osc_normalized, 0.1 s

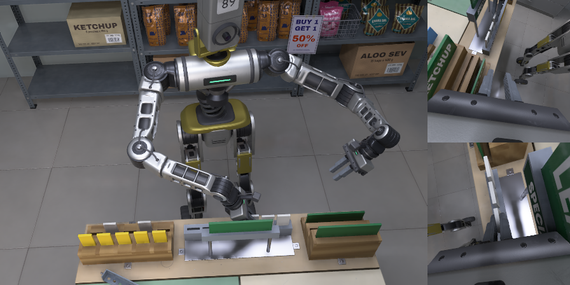R 498 41 103, 6 50 -87, 99 -13 0, 7. L 452 334 229, -1 -64 -77, -100 2 0, 24. Base. Camera 1230 -187 1322, -67 9 -74, 16 99 -2

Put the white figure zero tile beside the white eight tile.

[0.001, 0.000, -0.014, 0.000, 0.000, 0.000, 1.00, 0.000, 0.000, 0.000, 0.000, 0.000, 0.000, 0.56, 0.000, 0.000, 0.000]
